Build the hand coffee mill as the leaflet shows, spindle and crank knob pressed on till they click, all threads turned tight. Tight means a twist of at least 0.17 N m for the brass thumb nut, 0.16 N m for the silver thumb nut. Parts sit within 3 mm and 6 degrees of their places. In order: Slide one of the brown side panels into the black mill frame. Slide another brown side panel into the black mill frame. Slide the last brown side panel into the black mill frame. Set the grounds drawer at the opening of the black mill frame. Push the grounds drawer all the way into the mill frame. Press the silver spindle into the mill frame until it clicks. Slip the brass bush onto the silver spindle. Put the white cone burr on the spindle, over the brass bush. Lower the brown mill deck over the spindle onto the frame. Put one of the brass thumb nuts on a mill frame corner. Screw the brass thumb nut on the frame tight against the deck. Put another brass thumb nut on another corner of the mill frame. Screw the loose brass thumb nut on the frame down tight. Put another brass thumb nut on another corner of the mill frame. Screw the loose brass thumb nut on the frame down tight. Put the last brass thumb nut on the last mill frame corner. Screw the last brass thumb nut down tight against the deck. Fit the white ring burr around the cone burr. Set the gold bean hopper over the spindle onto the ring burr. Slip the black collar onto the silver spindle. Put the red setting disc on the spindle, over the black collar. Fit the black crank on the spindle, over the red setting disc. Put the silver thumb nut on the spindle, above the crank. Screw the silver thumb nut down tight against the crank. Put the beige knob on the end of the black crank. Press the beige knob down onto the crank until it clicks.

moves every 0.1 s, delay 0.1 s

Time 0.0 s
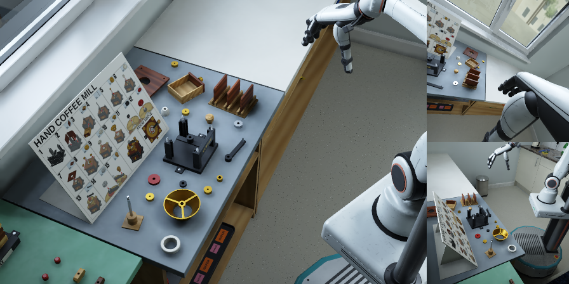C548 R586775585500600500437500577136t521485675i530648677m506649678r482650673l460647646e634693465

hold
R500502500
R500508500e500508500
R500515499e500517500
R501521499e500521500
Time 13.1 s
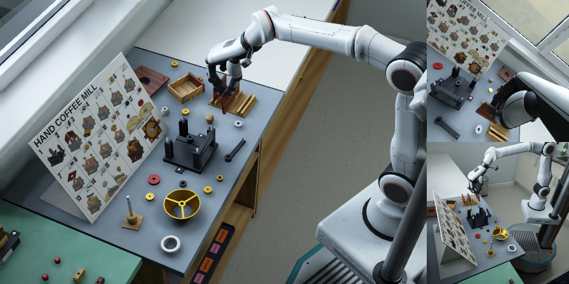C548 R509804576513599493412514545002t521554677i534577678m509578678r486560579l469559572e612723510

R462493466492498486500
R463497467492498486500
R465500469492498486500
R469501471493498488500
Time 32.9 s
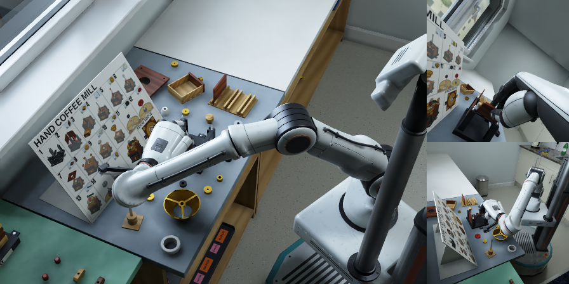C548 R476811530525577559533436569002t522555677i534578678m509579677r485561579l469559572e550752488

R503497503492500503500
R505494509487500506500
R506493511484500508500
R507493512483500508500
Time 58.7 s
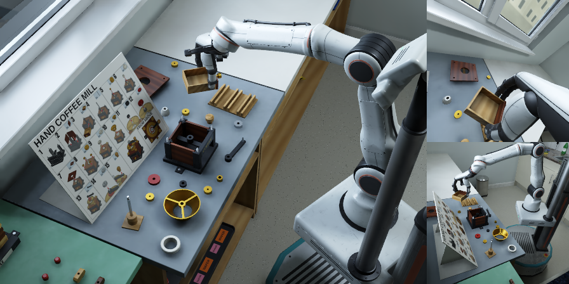C548 R500810601498600501480499598075t522518677i533614678m509614678r486561580l469559572e599722514

R521487454499517499500
R521494452498515499500
R520498451498514498500
R520499450498515498500
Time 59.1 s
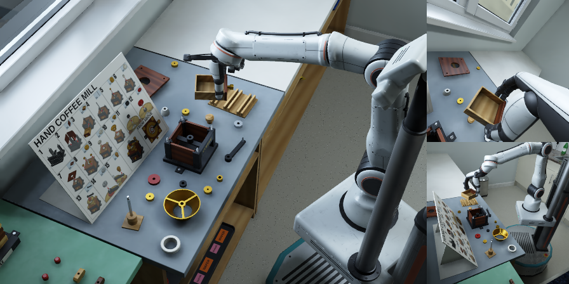C548 R509805581498600501505499600075t522518677i533614678m509614678r486561580l469559572e608720506

R519500451498515498500
R519501451498514498500
R518503451498514499500
R516509451498513499500
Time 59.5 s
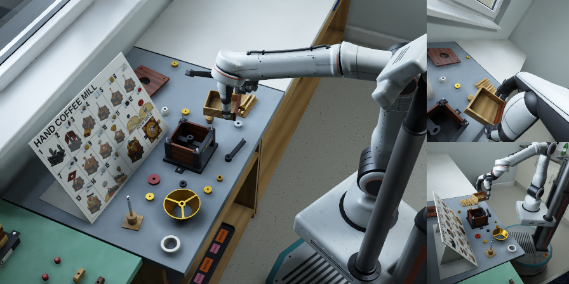C548 R518805560499600502527498596075t522518677i533614678m509614678r486561580l469559572e614720504

R510519454498510499500
R502531461498507499500
R497540469
R495543475497501499500
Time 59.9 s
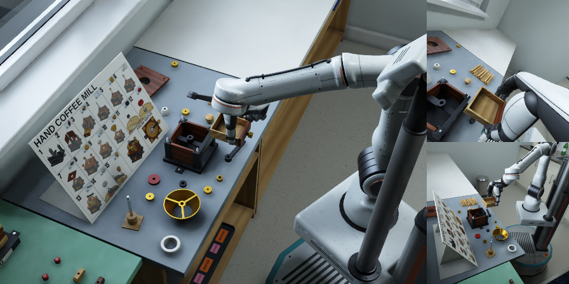C548 R521815542499600502541498591075t522518677i533614678m509614678r486561580l469559572e610720503

R496537483
R499527492
R500516497499500500500
R501508499
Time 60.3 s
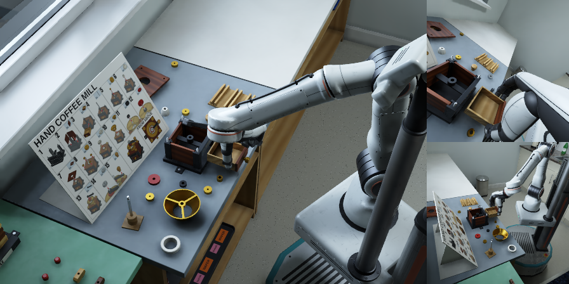C548 R519830536500600501541499591075t522518677i533614678m509614678r486561580l469559572e603721503

R501504500
hold
hold
hold
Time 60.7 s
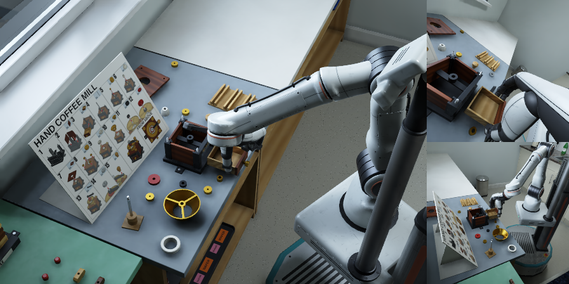C548 R519832535500600500541500591075t522518677i533614678m509614678r486561580l469559572e603721503

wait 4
R499499502499500499500
R496499503498500497500t500520497i500490499
R494499503497500496500
R494498503497500497500
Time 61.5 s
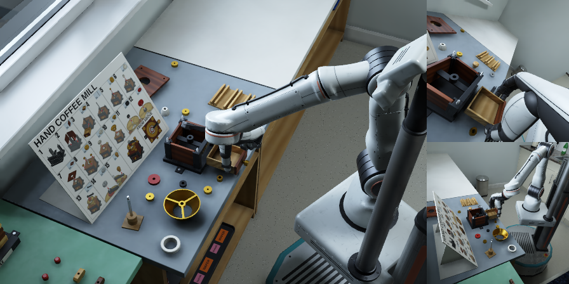C548 R518831536503600498541500591075t521518676i534614678m509614678r486561580l469559572e599721503

R495499504497499497500
R496501504497499498500
R497505502
R498506502500500500500
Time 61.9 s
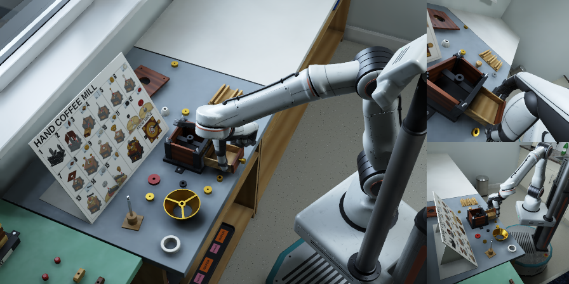C548 R516832537507600494540503591075t521518676i534614678m509614678r486561580l469559572e595722504

R497504503
R494501504501500501500
R491499505
R487499506500500502500t504519499m499489498
